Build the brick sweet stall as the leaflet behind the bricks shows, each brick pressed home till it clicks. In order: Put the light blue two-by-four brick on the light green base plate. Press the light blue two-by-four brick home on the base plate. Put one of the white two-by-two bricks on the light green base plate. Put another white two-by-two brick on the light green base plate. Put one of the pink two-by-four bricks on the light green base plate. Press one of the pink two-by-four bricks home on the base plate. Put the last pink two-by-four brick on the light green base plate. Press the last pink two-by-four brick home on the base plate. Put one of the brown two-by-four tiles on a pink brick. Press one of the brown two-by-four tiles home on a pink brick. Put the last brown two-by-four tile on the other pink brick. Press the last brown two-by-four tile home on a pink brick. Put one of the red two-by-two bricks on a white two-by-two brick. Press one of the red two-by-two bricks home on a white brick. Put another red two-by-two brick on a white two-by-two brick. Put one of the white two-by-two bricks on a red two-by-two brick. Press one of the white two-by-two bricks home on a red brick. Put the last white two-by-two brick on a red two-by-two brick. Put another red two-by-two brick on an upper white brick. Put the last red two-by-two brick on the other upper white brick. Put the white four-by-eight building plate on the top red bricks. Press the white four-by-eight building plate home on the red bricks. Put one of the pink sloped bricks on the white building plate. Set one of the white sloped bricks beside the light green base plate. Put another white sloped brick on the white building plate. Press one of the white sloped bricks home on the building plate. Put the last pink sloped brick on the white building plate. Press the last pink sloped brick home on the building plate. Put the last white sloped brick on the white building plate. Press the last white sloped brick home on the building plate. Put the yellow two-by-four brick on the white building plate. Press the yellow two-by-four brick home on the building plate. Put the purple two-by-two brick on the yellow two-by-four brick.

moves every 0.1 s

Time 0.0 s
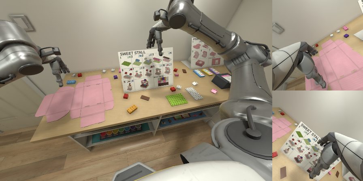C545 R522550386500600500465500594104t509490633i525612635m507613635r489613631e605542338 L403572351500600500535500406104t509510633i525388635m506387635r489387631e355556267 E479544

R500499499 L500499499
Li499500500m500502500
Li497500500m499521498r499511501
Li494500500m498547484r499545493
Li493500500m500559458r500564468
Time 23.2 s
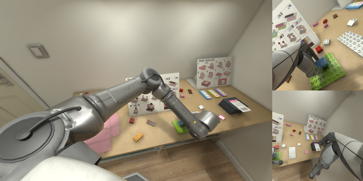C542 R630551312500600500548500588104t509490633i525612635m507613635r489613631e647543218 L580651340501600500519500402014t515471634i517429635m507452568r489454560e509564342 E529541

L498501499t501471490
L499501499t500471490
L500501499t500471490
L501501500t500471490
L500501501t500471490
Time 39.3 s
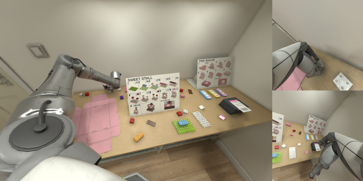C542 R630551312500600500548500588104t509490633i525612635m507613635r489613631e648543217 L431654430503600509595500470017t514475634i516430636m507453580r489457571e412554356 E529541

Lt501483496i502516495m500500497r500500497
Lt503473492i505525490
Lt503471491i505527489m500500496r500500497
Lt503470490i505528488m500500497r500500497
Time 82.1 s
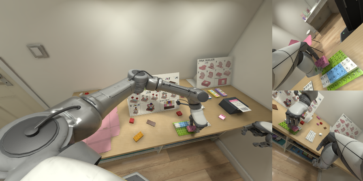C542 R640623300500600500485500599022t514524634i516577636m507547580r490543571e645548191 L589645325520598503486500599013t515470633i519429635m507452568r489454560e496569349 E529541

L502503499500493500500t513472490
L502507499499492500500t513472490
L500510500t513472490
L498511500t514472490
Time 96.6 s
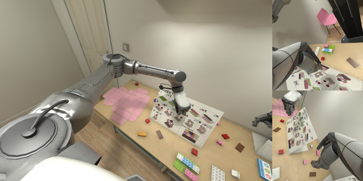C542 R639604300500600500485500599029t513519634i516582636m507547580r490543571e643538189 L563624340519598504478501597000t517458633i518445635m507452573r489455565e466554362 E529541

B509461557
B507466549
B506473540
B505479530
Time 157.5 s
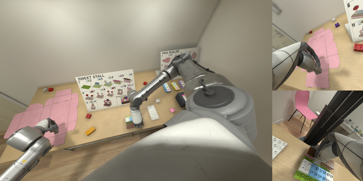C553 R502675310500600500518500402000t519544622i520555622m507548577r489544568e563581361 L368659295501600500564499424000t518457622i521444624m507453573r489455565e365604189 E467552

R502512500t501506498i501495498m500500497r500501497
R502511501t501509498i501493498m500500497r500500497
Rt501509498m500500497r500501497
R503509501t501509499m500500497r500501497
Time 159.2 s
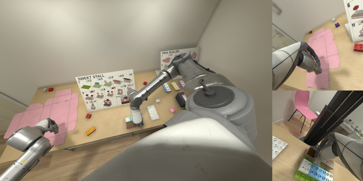C553 R502674310500600500518500402000t519544623i520556624m507548568r489546561e564580361 L368658295501600500564499424000t518457622i521444624m507453573r489455565e365604188 E467552

R501491499r500498504
R501484500m500500503
R500478500m500500502r500500502
R500474500
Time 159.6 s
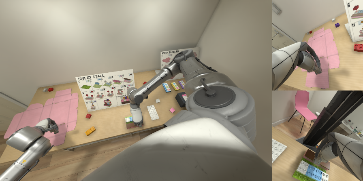C553 R502667310500600500518500402000t518544622i520556623m507547572r489545564e565577362 L368658295501600500564499424000t518457622i521444624m507453573r489455565e365604188 E467552

R500471499i501498499r500500501
R501475499m499500501
R501486499
R501496499m500500501
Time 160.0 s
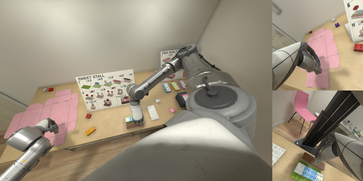C553 R502659310500600500518500402000t519544622i520557624m507547573r489545565e566571363 L368658295501600500564499424000t518457622i521444624m507453573r489455565e365604189 E467552

Rt500502499
hold
Rt500501499i500499500
Rt498493506i498509506m500500501
Rt495473513i496533514m500500503r500499502
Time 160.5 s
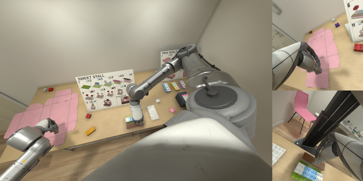C553 R502659310500600500518500402000t518543623i520558625m507547574r489545565e566571363 L368658295501600500564499424000t518457622i521444624m507453573r489455565e365604188 E467552

Rt492460513i496546511r500499504
Rt493459506i499543504m499500506r500499505
Rt495469498i500524497r500500504
Ri500512497m500500503
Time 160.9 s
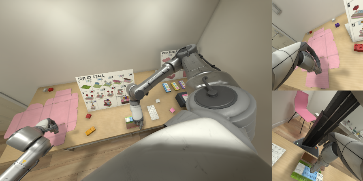C553 R502659310500600500518500402063t510498635i517608635m506547580r489544570e566571363 L368659295501600500564499424000t518457622i521444624m507453573r489455565e365604188 E467552

Rt499491498r500500501
hold
Rt500502501i500498501
R501500500500502500500t501506501i500491502
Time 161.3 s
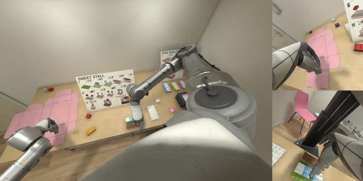C553 R502659310500600500518500402074t509490633i516613634m507547580r489544571e566571363 L368659295501600500564499424000t518457622i521444624m507453573r489455565e365604188 E467552

R501500500500506500500t501509501i500487502
R501499500500510500500t502510500i500487500
R501499500500513500500t502510500i500490500
R501500501500516500500t502510500i500491500
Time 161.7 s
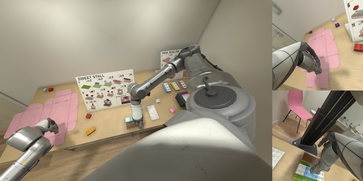C553 R502659310501600500506500400054t511502634i516597635m507547580r489544571e570571362 L368659295501600500564499424000t518457622i521444624m507453573r489455565e365604188 E467552

R502500502500518501500t502510500i500491500
R503500503500519501500t502511500i500490500
R503500504500519501500t502510500i500491500
R503500505500519500500t501503500i500496500
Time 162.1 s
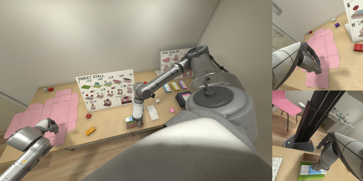C553 R502659312500600500479500402035t513515634i516585636m507547580r489544571e579570359 L368658295501600500564499424000t518457622i521444624m507453573r489455565e365604188 E467552

R503500506500520500500t500502500i500497500
R504501508501520500500t500501500
R505501509501520501500
R505501511500519501500t501503500
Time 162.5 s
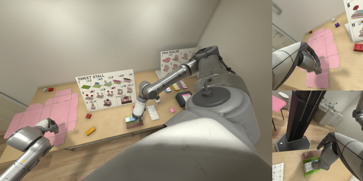C553 R503660314501600500456500410032t513516634i516583636m507547580r489544571e588569354 L367659295501600500564499424000t518457622i521444624m507453573r489455565e365604188 E467552

R505501513500519501500t500503500i500496499m500500499
R506501515500520500500t500502500i500500499m499500500
R507501516500520500500i500501500
R508502518501519500500m500500501
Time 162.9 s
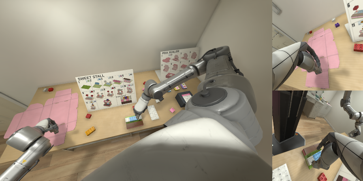C553 R506660321501600499430500429029t513519634i516581635m506547580r489544571e597567350 L367658295501600500564499424000t518457622i521444624m507453573r489455565e365604188 E467552

R509502521501519501500
R509502524501520501500
R510502526500520500500
R509503528500519500500
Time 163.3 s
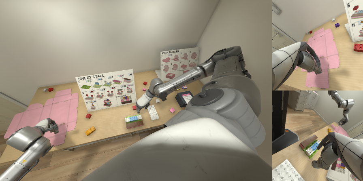C553 R509661331500600499413500451030t513519634i516583636m507547581r489544571e604564345 L367658295501600500564499424000t518457622i521444624m507453573r489455565e365604189 E467552

R509503531501519500500
R509502534501520500500
R510502537501520500500
R509502539501519501500
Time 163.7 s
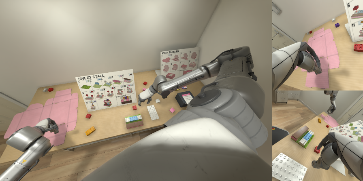C553 R513662345501600499403500477030t513519634i516583636m507547581r489544571e608563341 L367658295501600500564499424000t518457622i521444624m507453573r489455565e365604189 E467552

R508502542501519501500
R508501546501520500500
R508501550501520500500
R507501553501519500500
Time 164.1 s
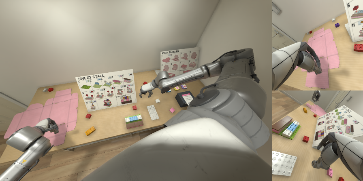C553 R516663364500600500400500505030t513519634i516583636m507547581r489544571e609564339 L367658295501600500564499424000t518457622i521444624m507453573r489455565e365604189 E467552

R506501555501519500500
R505501556501518500500
R505501557501518500500
R505501556501517500500e485509511
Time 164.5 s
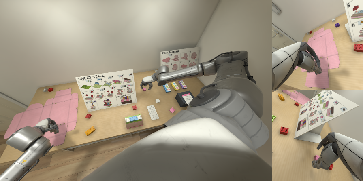C553 R519664387500600499405500531030t513519634i516583636m507547581r489544571e606567342 L367658295501600500564499424000t518457622i521444624m507453573r489455565e365604188 E467552

R505501555501516499500e483510512
R504501549501514499500
R503502542501513500500
R502503533501510500500
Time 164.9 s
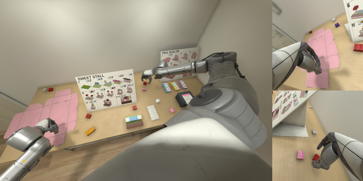C553 R521665408500600499413500550030t513519634i516583636m507547581r489544571e600571346 L367658295501600500564499424000t518457622i521444624m507453573r489455565e365604188 E467552

R502504524501508499500
R501503514
R500501506501502500500
hold
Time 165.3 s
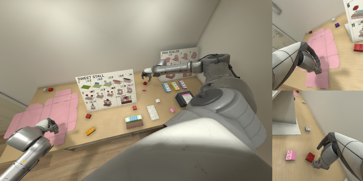C553 R521667415500600500418500557030t513519634i516583636m507547581r489544571e597574347 L367658295501600500564499424000t518457622i521444624m507453573r489455565e365604188 E467552

hold
R500499498
L500499499
R500501498
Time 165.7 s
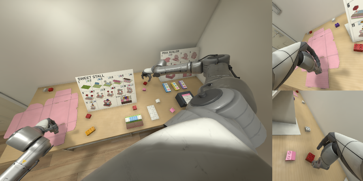C553 R521667415500600500418500557030t513519634i516583636m507547581r489544571e597574347 L367658295501600500564499424000t518457622i521444624m507453573r489455565e365604188 E467552

R500506499
R500512498
R499517498
R499519498501500499500
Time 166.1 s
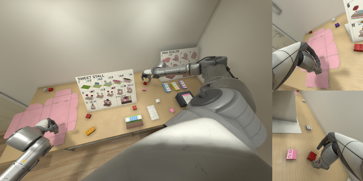C553 R521672415500600500418500557030t513519634i516583636m507547581r489544571e596577347 L367658295501600500564499424000t518457622i521444624m507453573r489455565e365604188 E467552

R500517499
R500513498
R500507499
R500503499
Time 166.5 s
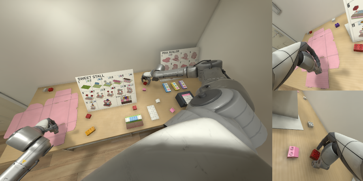C553 R521678415501600500418500557030t513519634i516583636m507547581r489544571e594582347 L367658295501600500564499424000t518457622i521444624m507453573r489455565e365604188 E467552

R500501499
hold
hold
Rt501502500i500497500
Rt501505500i500495500
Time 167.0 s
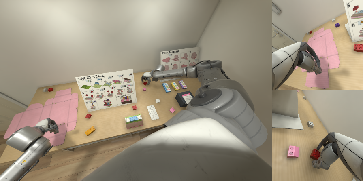C553 R521678415501600501418500557028t514520634i516581636m507547581r489544571e593582347 L367658295501600500564499424000t518457622i521444624m507453573r489455565e365604188 E467552

Ri500495500
Rt501504500i500495500
Rt501504500i500494500
Ri500494500
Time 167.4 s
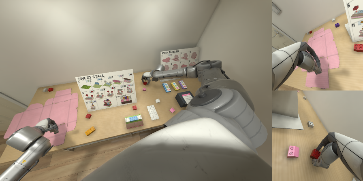C553 R521678415501600501418500557019t514525634i517575636m507547581r489544571e593582347 L367658295501600500564499424000t518457622i521444624m507453573r489455565e365604188 E467552

Rt501504500i500494500
Rt501504500i500494500
Rt500499500i500498500 Lt500499499
Rt501511497i502488496m500500498r500500499
Rt502522494i503478492m500500496r500500497
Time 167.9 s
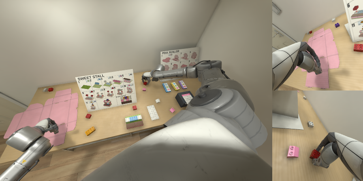C553 R521678415501600501418500557016t515526634i517571636m507547580r489544571e593582347 L367658295501600500564499424000t518457622i521444623m507453573r489455565e365604188 E467552

Rt503531490i504472489
Rt503530490m500500497r500500497
Rt503530489i505473489m500500497r500500497
Rt503530490i505472489m500500497r500500497
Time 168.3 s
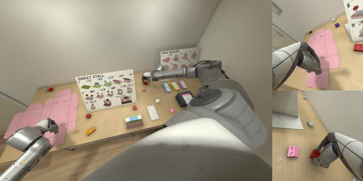C553 R521678415501600501418500557014t515528634i516570635m507548576r489544567e593582347 L367658295501600500564499424000t518457622i521444623m507453573r489455565e365604188 E467552

Rt503529490m500500497r500500497 Lt501498499
Rt503529490m500500497r500501497
Rt503529490m500500497r500501497
Rt503529490m500500497r500501497
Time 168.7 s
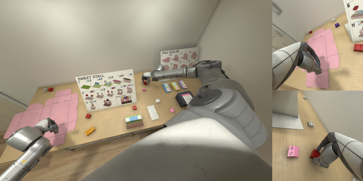C553 R521678415501600501418500557014t515528634i517570635m507548572r489545563e593582347 L367658295501600500564499424000t518457622i521444623m507453573r489455565e365604188 E467552

R500498498t503529490m500500497 Li500502499
Rt503529490m500500497r500501498
Rt503529490m500501498
Rt503529490m500501498r500502499
